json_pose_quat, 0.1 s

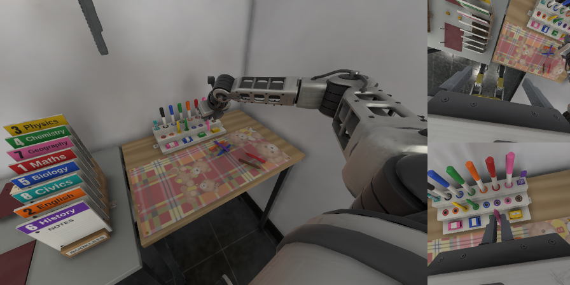R 589 -361 117, 60 -9 -80, -8 -100 5, 10. L 433 -11 420, 0 0 -100, 0 -100 0, 110. Base. Head -36 40. Camera 109 -49 460, 62 -45 -64, -58 -81 0
{"right": {"position": [0.589, -0.361, 0.117], "rotation": [0.037, 0.947, -0.028, 0.317], "gripper": 0.010}, "left": {"position": [0.433, -0.011, 0.420], "rotation": [0.000, 1.000, 0.000, 0.000], "gripper": 0.110}, "base": [0.000, 0.000, 0.000], "head": [-0.621, 0.698]}

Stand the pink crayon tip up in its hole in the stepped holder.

{"right": {"position": [0.621, -0.387, 0.118], "rotation": [0.028, 0.910, -0.039, 0.411], "gripper": 0.007}, "head": [-0.622, 0.696]}
